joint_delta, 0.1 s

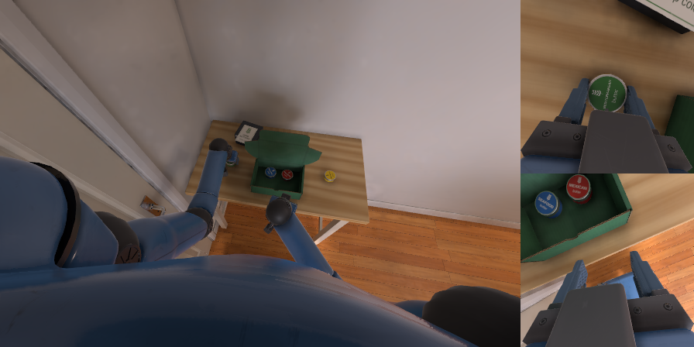R joints -45 -9 113 -25 -88 55, 398 -31 113, 48 -11 -87, -22 -97 0, 67. L joints 5 16 72 2 -68 -5, 605 259 33, 34 0 -94, 1 -100 0, 55. Torso joints 817. Base. Camera 95 13 875, 48 9 -87, 19 -98 0

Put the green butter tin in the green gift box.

R589505501543528402513 L474478583490438528495 B500500500
